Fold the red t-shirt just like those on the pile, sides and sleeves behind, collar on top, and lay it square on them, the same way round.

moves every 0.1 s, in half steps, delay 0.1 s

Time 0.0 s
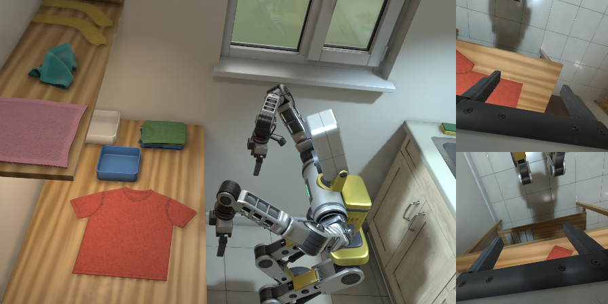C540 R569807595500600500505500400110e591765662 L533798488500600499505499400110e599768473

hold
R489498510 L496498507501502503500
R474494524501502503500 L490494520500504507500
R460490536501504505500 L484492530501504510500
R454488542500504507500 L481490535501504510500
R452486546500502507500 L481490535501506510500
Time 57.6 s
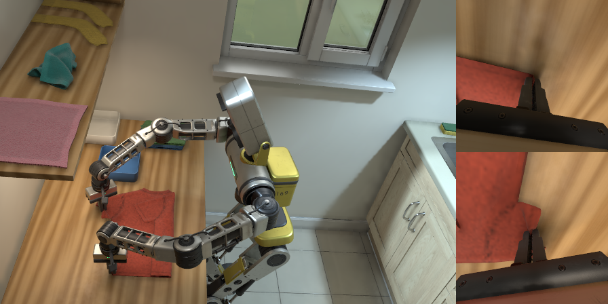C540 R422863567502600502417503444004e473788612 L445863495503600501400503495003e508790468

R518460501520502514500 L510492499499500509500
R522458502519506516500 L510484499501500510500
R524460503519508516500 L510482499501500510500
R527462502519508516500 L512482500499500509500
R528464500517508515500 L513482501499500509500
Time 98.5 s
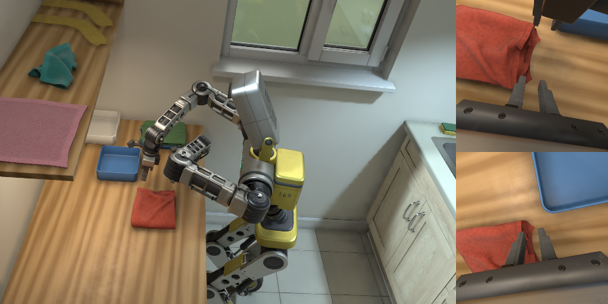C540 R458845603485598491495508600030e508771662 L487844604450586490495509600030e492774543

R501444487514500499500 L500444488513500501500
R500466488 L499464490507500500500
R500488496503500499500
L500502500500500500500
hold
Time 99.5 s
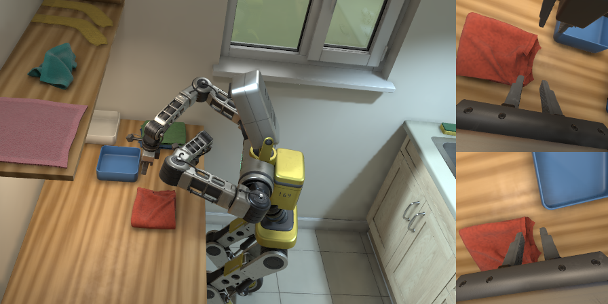C540 R458836601485599499495500600030e508766658 L489833596452588499492496600033e490768529

L512478437509490493500
L512476437509488493504
R501498491 L511478434510488492500
R501496482500500500503 L511478432510488492500
R502496473 L509480431511486493500e512494414
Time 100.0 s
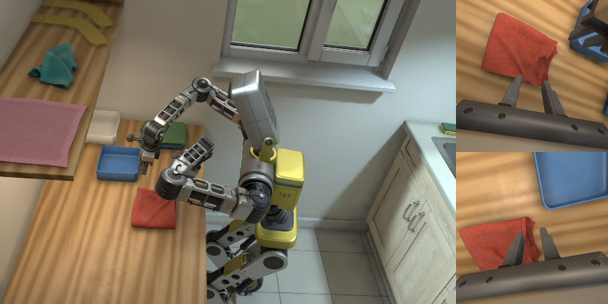C540 R458836600485599499495500600030e507766657 L492827579458590503481488598037e490767509

R502496473 L506480431512486491506e520494409
R503496472 L505482429512486491500
R503496472 L505484429513484489505
R504498470 L503486429514480488500
R506500471502500501504 L501486428515480486505
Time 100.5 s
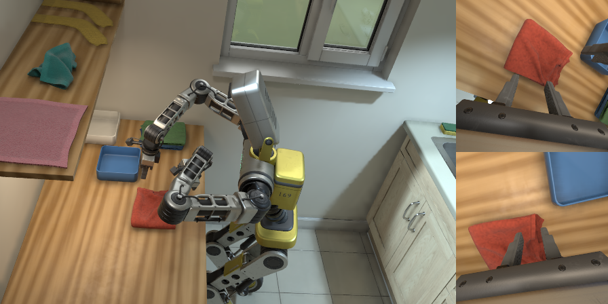C540 R459835593485599499495500600033e506766653 L494822562463593508469479593048e495767488

R507502469 L499484427515480486500
R505502468502500501500 L499484427517480487505
R505502468502500501500 L498486429517478487500
R508504467503500499503 L496486430517478487505
R510506468503500499500 L495488431517480487500
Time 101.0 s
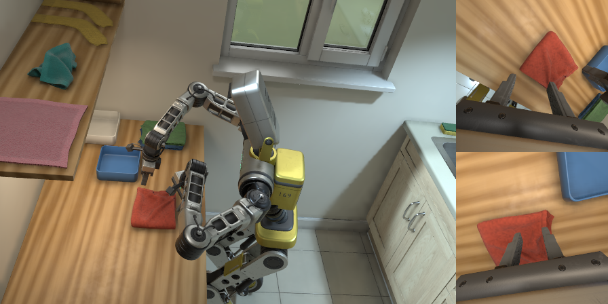C540 R460835585484599501495498600037e503765646 L494818543472595517449471581058e513773462

R510508468503500499500 L493490433517480487505
R511508467503500502500 L494492436517478487500
R511510467503500502504 L493494438515478486505
R510510468503500499500 L494496440515480486500
R510510468503500499500 L495498443515480486504
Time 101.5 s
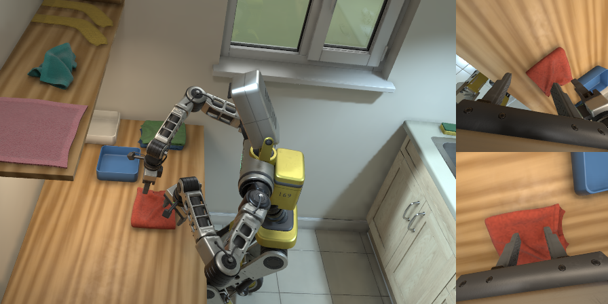C540 R463837575483599504495495600044e501766636 L492816523480594528429466562073e539781446

R511510467 L495500446514482485500
R510510468502500501503 L496500449514482485503
R510510471503500499500 L495500450514482485500
R512512472504500500500 L494500452514482485504
R512514472 L495500455513482487500
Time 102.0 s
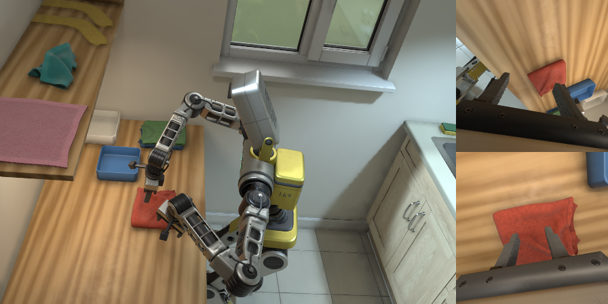C540 R466840567484599506495493600047e500768628 L491815509487591538416470544084e552784443

R512514472503500499503 L495498457512484488503
R511514474503500499500 L495498462512484488500
R513516475504500500500 L494500464512484488503
R512516477 L495500466510486487500
R512516477502500501500 L495498469509488489500e507506500
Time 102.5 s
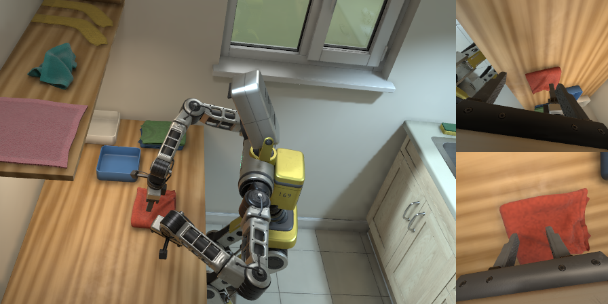C540 R469844560484598510495489599050e500770620 L489815498491588547407476528090e558785443

R511516478502500501500e501506471 L497498482506492494500e503508499
R512518479503500499503e504502474 L499500495
R511516481
R511518481502500501500
R511516481502500501500
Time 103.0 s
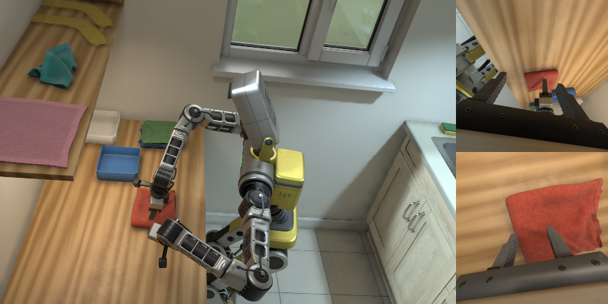C540 R472849555484598511496488599053e501772613 L489815495492586550405478522090e558786443

R511514486503500499500
R507508492
hold
R500500500
hold
R500502500
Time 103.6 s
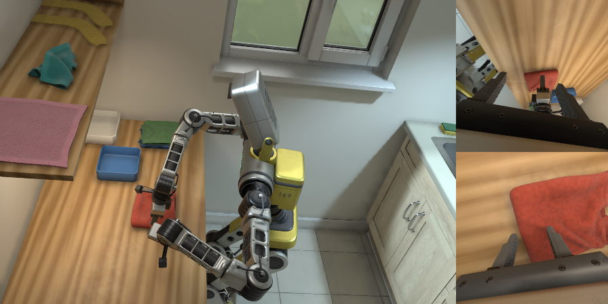C540 R474851552484598513495486599053e501773610 L489815495492586550405478523090e558786443

R498508499
R498516499
R501522498
R501522498
R498522499
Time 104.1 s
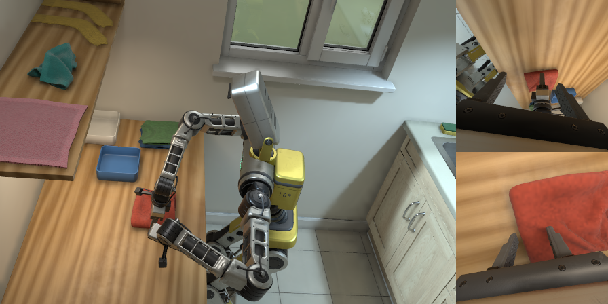C540 R474855552484598513495486599053e501776610 L489815495492586550405478523090e558786443

R498524499
R500524500
R500522500
R498522499
R498522499
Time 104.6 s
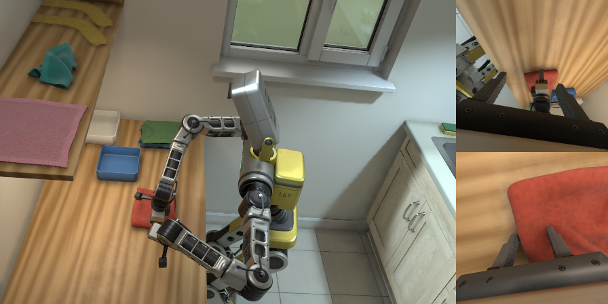C540 R474861552484598513496486599053e501779609 L489815495492586550405478523090e558786443

R498522499
R500522500
R501516498
R501512498
R502508497
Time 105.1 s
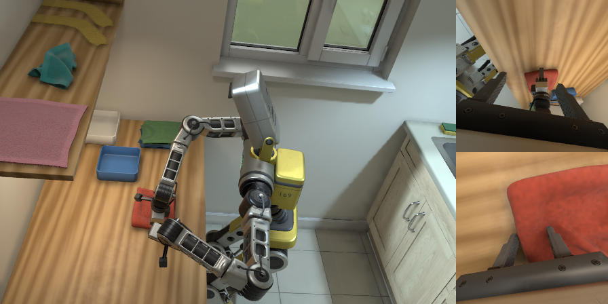C540 R474862551484598512496487599052e501780608 L489815496492586550405478523090e558786443

R502506497
hold
R502504497
hold
R502506497
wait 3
R502506497500500500497
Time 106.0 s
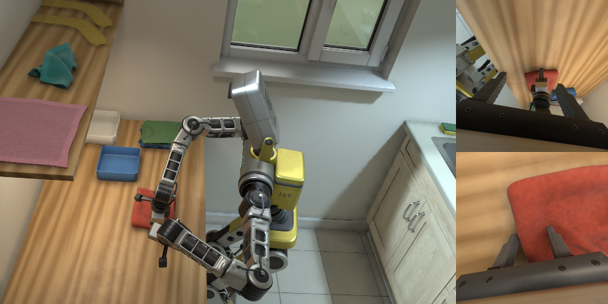C540 R474862551483598513496486599052e501780608 L489815495492586550405478523090e558786443

R503504499
R502504501500500500496
R502504504
R500504504500500500495
R501504505
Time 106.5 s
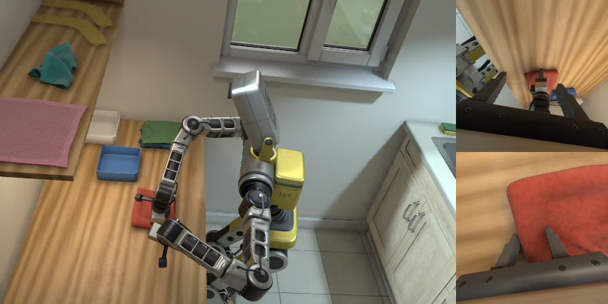C540 R474862552483598513496486599041e501780608 L489815495492586550405478523090e558786443

R500504504500500500497
R500504504
R500504504498500499496
R500504507
R501504505500498500496
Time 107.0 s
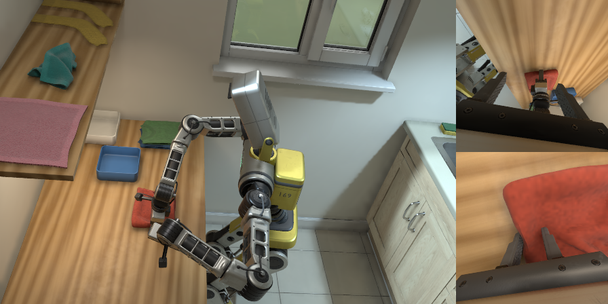C540 R474862553483598513496486599034e501779610 L489815495492586550405478523090e558786443

R500504504
R500504504500500500497
R499506506
R500506504498500499496
R501504505
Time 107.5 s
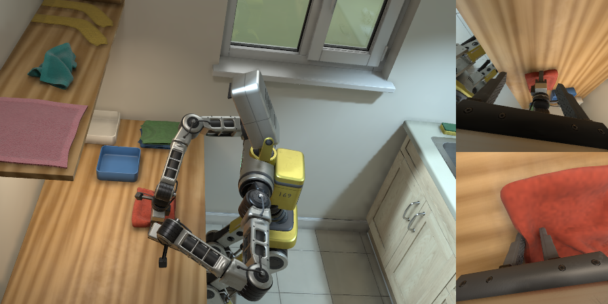C540 R474862554483598513496486599025e501779610 L489815495492586550405478523090e558786443

R500506504498500499496
R499506506
R501504505500500500496
R501506505
R500506504500500500495
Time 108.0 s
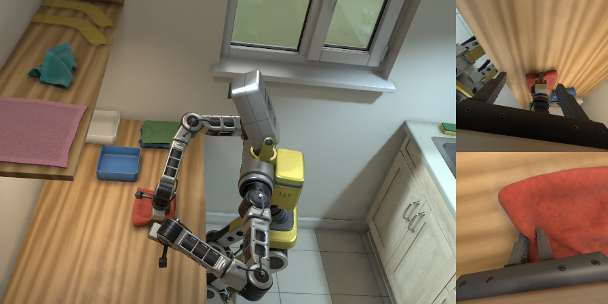C540 R474862555483598513495486599018e500778611 L489815495492586550405478523090e558786443

R499506506
R500506507499500497495
R500506507
R501506505500500500494
hold
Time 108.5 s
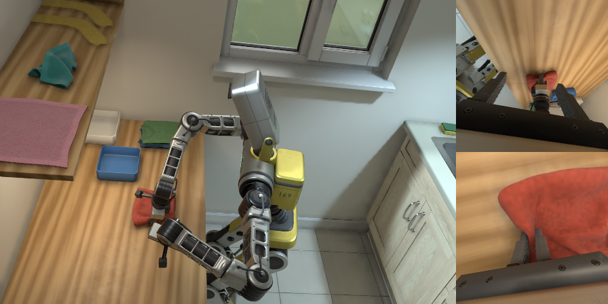C540 R474861556483598513495486599010e500778612 L489815495492586550405478523090e558786443

R501506503
hold
R501506503501500498495
hold
hold
hold
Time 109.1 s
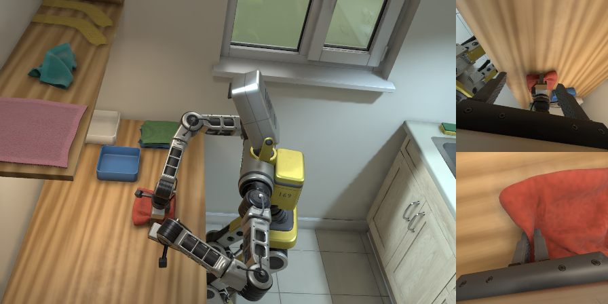C540 R474861556483598513495486599009e500778612 L489815495492586550405478523090e558786443

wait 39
R502494504498500499500
R502484508497500498500
R501476510496500500500
R499470509496500500500
R499468509
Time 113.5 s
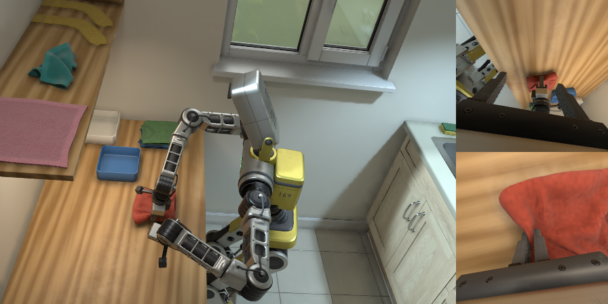C540 R474857558484598511495489599009e500775616 L489815495492586550405478523090e558786443

R500468512497500498500
R501468514
R500466516498500499500
R499466518497500501500
R499468521
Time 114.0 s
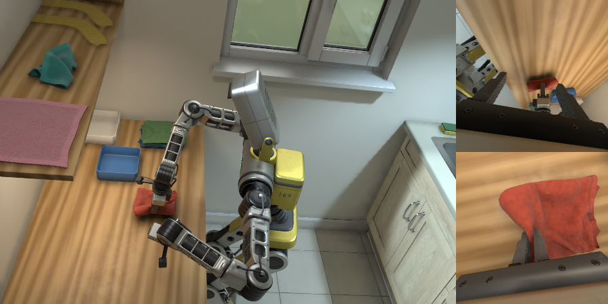C540 R474848562484598508495491599009e500769623 L489815495492586550405478523090e558786443

R498468522497500501500
R500466523497500498500
R499466525497500498500
R498466527
R500468528497500501500
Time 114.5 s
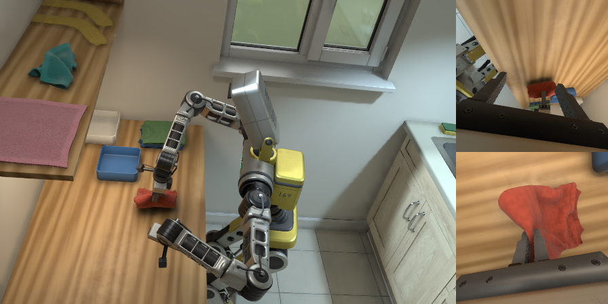C540 R473840568485599505495494600009e501765630 L489815495492586550405478523090e558786443

R500466528
R499468529498500499500
R497468528497500498500
R497470528
R499470529497500501500
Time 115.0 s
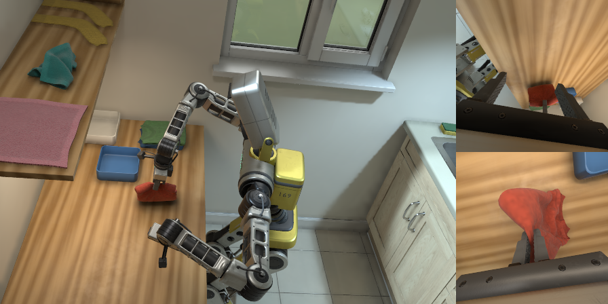C540 R473830576485599503495497600009e504760641 L489815495492586550405478523090e558786443

R500470531497500501500
R500470531
R499470529498500499500
R498470527
R498470527497500501500
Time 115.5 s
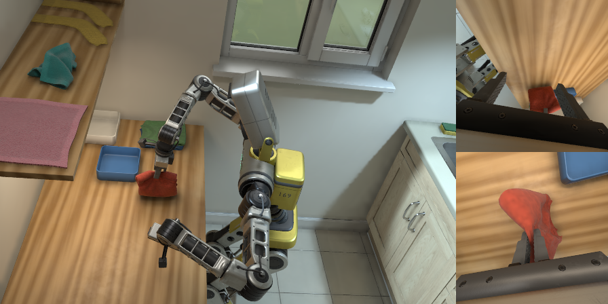C540 R472822584485599501495499600009e507757649 L489815495492586550405478523090e558786443

R498470527497500501500
R499470525
R500470523498500499500
R499472521
R499472521
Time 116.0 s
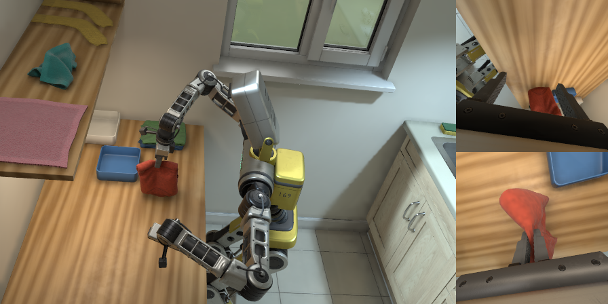C540 R472814590485599499495501600009e511755656 L489815495492586550405478523090e558786443

R499472518
R500472516
R500474516
R500476516
R499486509
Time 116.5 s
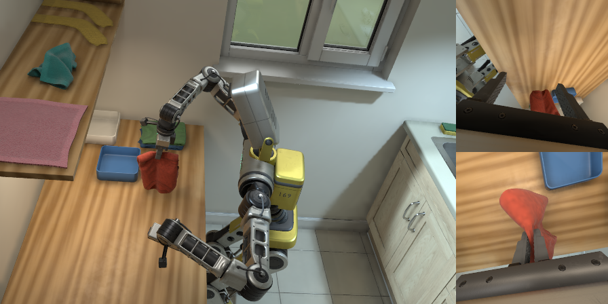C540 R472807595485599499495500600009e514752659 L489815495492586550405478523090e558786443

hold
hold
R500500500
hold
hold
